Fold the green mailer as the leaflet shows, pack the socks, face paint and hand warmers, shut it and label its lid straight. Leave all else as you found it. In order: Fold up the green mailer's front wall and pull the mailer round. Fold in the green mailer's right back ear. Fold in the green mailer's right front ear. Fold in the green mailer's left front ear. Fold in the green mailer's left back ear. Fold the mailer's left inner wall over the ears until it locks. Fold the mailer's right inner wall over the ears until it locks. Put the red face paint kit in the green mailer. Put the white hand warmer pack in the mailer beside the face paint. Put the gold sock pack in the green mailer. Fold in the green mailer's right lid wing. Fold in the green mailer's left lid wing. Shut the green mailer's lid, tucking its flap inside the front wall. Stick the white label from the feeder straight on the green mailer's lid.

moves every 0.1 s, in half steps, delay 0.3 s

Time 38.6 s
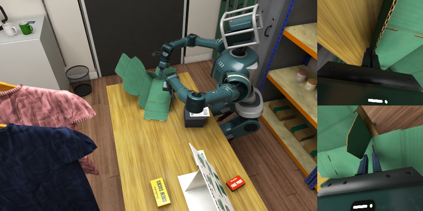C545 R494762587473593477516528595013e556728655 L516761542505590542401498516002e536694449

R546502492511500496500
R553502500520502498500
R552504526518500499500
R549506557510500497500
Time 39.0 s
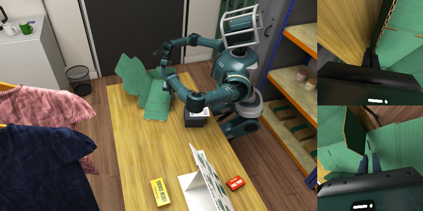C545 R500762590479593469516535592013e561730660 L515761542505591542401498516002e536694450

R548506581504500495500
R551506586502498495500
R559508579501498493500
R568508563500498491500
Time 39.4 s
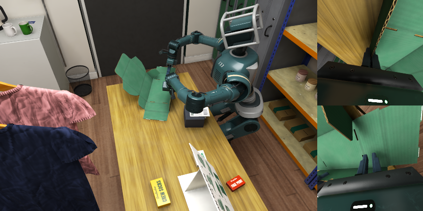C545 R511763598480596479517525595013e565728665 L515761542505591542401498516002e536694450

R575508531501498493500
R574506497502498495500
R554504462502500496500
R527502439504500495500e458500483
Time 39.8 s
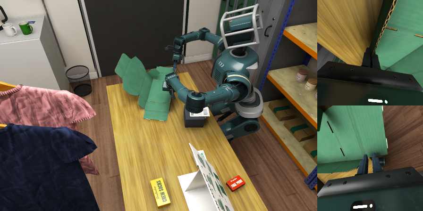C545 R524764613485597479517524596013e582727676 L515761542505591542401498516002e536694450

R490502434
R459500445503500498500
R440502467502500496500
R432502481504500495500
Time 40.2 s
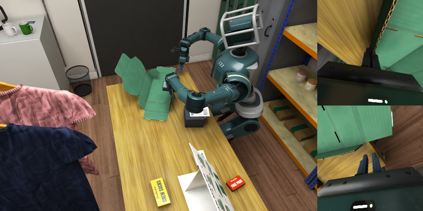C545 R533765604488597481516521596013e583727677 L515761542505591542401498516002e536694449

R430500482506500494500
R432500474506498494500
R442500459506498494500
R456500447507500496500
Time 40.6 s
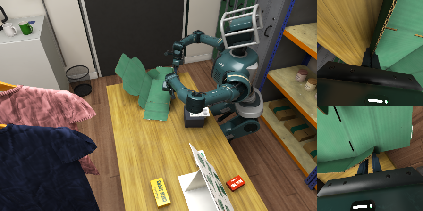C545 R521765597491598484517518597013e569728668 L515761542505591542401498515002e536694450

R473500437507500496500
R490500434504500495500
R509500439502500496500
R522500446503500498500
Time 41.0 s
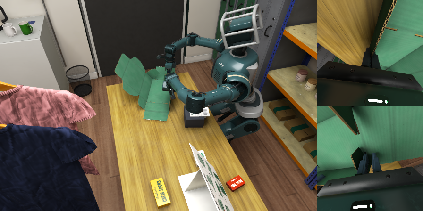C545 R510765588495599488517512598013e556727656 L515761542505591542401498515002e536694449

R526500457
R524500470502500499500e491496484
R516502484e495496491
R508500491e497498495
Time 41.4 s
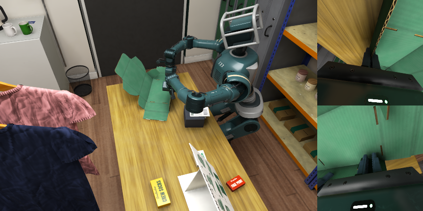C545 R512765575498600491517509598013e549727646 L515761542505591542401498516002e536694449

R504500495
R498500501
R488500516497498499500
R476500534
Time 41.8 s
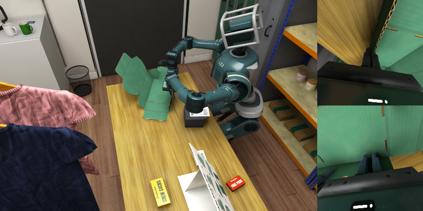C545 R515765573498600492518508598013e548726644 L516761542506591542402498518002e536694450

R472498560498500504500
R475494577495500507500
R486476577497502511500
R494454563501502513500
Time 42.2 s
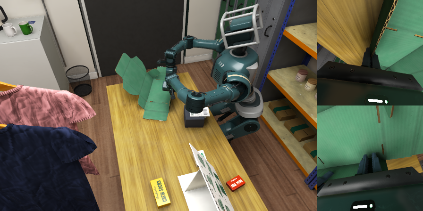C545 R512765577498600491517509598013e549726646 L515761542505591542401498517002e536694450

R490430540507502517500
R479418519513502518500
R461430497517502518500e475446473 Le501506497
R447450484518502515500
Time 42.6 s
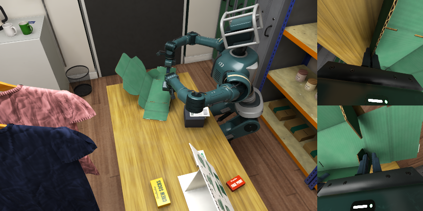C545 R509758592489599490517512598013e556724657 L515761542505591542401498517002e536694450

R451474482516500512500
R462490485509500508500
R479498491505500504500 L502504499
hold
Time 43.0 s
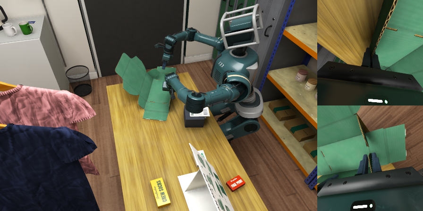C545 R500745591477597501517503598013e552715653 L515761542505591542401498517002e536694450

hold
hold
R494502501500500496523
R488502502499500489500
R481500504496500481500
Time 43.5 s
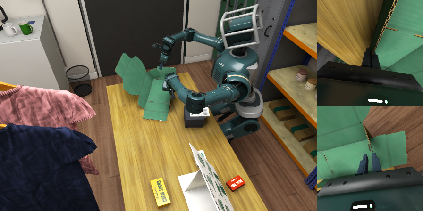C545 R497744590474597505517500599013e549713648 L515761542505590542401498517002e536694449

R474500508495498475500e484480472
R468502509495498471500e482472464
R468506509495500471500e480480456
R476524507495500475500
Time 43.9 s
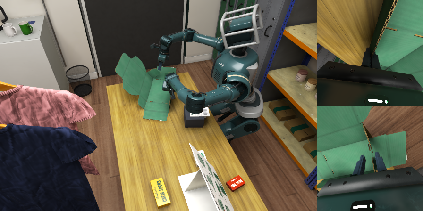C545 R494744590482598503517500599033e548712646 L515761542505590542401498517002e536694449

R484540504497498483500
R494562501500498491500
R499572498
R502560499
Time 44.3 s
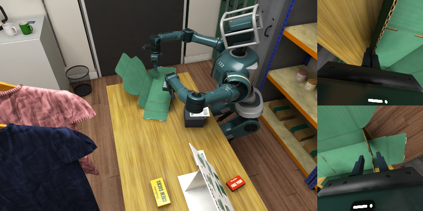C545 R488746592503600500516500599036e544709638 L515761542505591542401498517002e536694449

R502538499
R502518499
hold
R499500498
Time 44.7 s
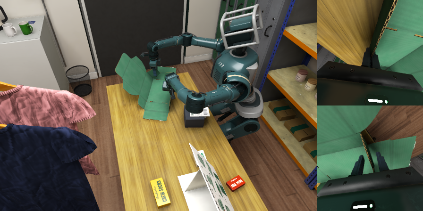C545 R488759592507600499515500599036e544716637 L515761542505591542401498517002e536694449

hold
R499500498499500498464
hold
hold
hold
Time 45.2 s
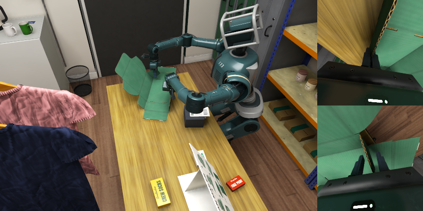C545 R488762591507600499515500599036e544717637 L515761542505590542401498517002e536694449

hold
hold
hold
hold
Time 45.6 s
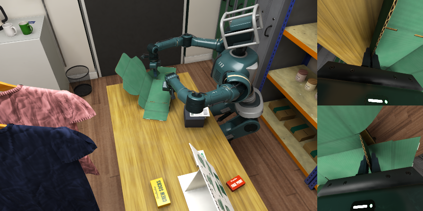C545 R488762591507600499515500599006e544717637 L515761542505590542401498517002e536694449

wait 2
R498500501
R497502499501502502500
R498502497502502503500
R500502496502502508500
R502502496501500513500
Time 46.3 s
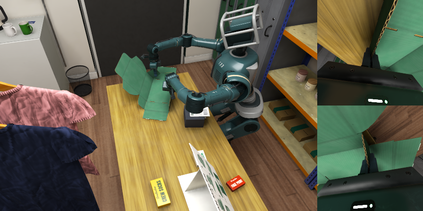C545 R488762591508600499515500599002e543717636 L515761542505590542401498517002e536694449

R505506497503500521500
R505508497502500529500
R508508498504500532500e521500541
R508508498504500532500
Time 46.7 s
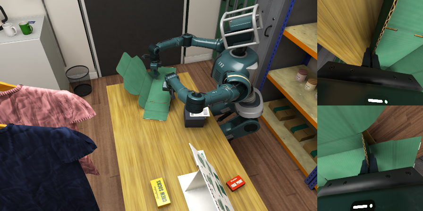C545 R488762590502600501515499599002e544718638 L515761542505591542401498517002e536694449

R506508499504500532500
R506510499504500532500
R506510499504500532500
R506512499504500532500
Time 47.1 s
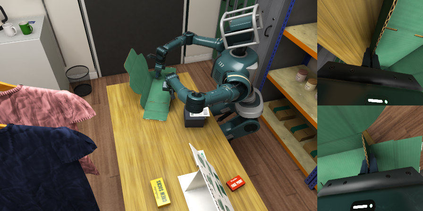C545 R490764590479598504516499599002e548718646 L515761542505591542401498517002e536694449

R503514498503500530500
R503516498503500526500
R503516498504498519500
R503514498501498511500
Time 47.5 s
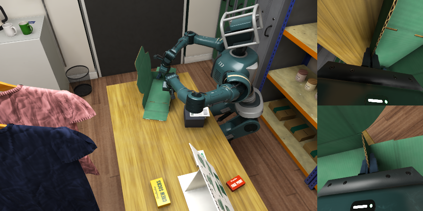C545 R491766590456589508516499599002e552721651 L515761542505591542401498517002e536694449

R502512499
R502512499501500502500
hold
hold
